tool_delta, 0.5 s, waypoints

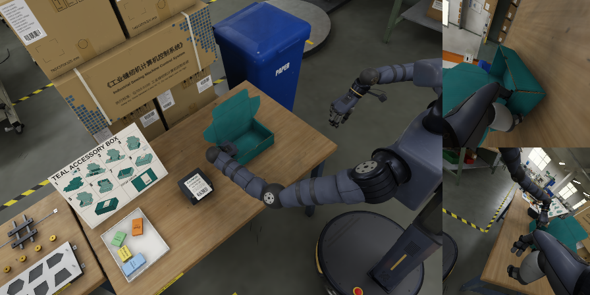R 366 1083 907, -10 99 -4, -87 -10 -47, 25, tips 15 27 124, 24 67 125, 6 67 125, -10 40 66, -22 39 60. L -142 1209 865, -29 90 32, -78 -3 -62, 4, tips 15 -36 124, 23 -56 124, 9 -55 124, -10 -43 56, -22 -42 51. Base. Camera 2047, -11 79 60, 99 14 0

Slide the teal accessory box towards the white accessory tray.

R500500500500500500501t500500501m500500500r500500500l500500500 L499501501500500500496t501488496i499503499m497507496r499501500l501500500 B500500500
